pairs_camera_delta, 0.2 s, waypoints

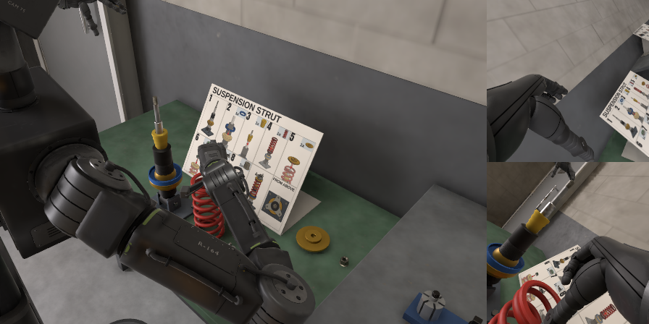R -95 9 1017, -15 30 94, -18 -94 27, 41, tips 14 -25 96, 17 27 85, 5 28 77, -11 59 88, -21 54 78. L -378 -395 1159, 58 70 42, -81 54 24, 81, tips 13 10 103, 18 -89 104, 3 -90 105, -11 -90 102, -24 -88 86. Base. Camera 835, 0 -80 -59

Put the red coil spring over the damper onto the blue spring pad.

R: position x=+0 y=+14 z=+9 rotation rx=+0.4 ry=+0.3 rz=+0.1 grip=-1 thumb thumb_x=+0 thumb_y=-1 thumb_z=+0 index index_x=+0 index_y=-1 index_z=-3 middle middle_x=+0 middle_y=+0 middle_z=+0 ring ring_x=+0 ring_y=+10 ring_z=+2 little little_x=-2 little_y=+8 little_z=+2 | L: position x=+0 y=+0 z=+1 rotation rx=-0.1 ry=-0.6 rz=+0.5 | base forward=+0 left=+1 turn_left=+0.0
